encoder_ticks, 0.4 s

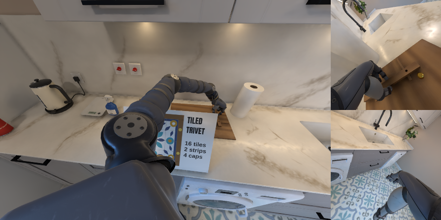R joints 13 63 27 121 68 -103 16, 425 -439 278, 0 0 -100, 100 0 0, 96, tips 15 -12 123, 21 106 124, 4 106 125, -13 107 122, -28 104 102. L joints 81 52 -107 51 132 -40 -52, 656 439 31, 0 0 -100, -86 51 0, 9, tips 15 -29 124, 15 -62 126, 6 -44 74, -10 -41 66, -21 -39 59. Torso joints 822. Base. Head 66 43. Camera 84 76 598, 30 67 -68, 91 -41 0
2199,2759,2353,3423,2826,878,2235,96,15,-12,123,21,106,124,4,106,125,-13,107,122,-28,104,102,2965,2637,834,2623,3549,1597,1456,9,15,-29,124,15,-62,126,6,-44,74,-10,-41,66,-21,-39,59,822,0,0,2048,2798,2538

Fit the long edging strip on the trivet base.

2198,2759,2354,3423,2826,878,2234,96,15,-12,123,21,106,124,4,106,125,-13,107,122,-28,104,102,2977,2642,830,2634,3541,1593,1468,0,17,-51,116,20,-41,117,6,-44,71,-10,-41,63,-21,-39,56,822,0,0,2048,2798,2538
